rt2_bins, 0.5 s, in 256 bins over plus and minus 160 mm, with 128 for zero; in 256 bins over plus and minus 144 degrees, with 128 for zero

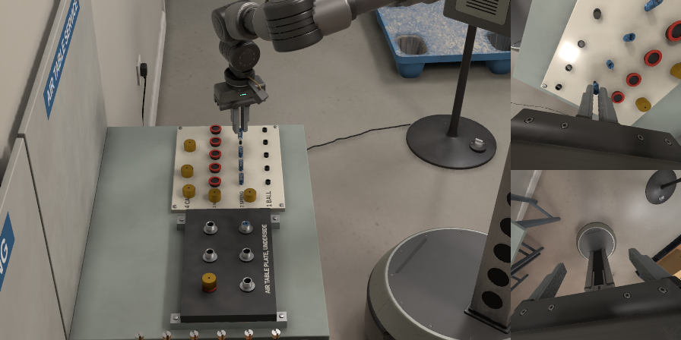R 310 -65 1236, 0 0 -100, 0 -100 0, 110. L 451 505 915, 0 0 -100, 52 85 0, 10. Camera -546 1775 2088, 47 -62 -63, -80 -60 1

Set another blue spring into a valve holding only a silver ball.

0 128 128 128 128 128 128 0 95 191 158 128 128 128 234
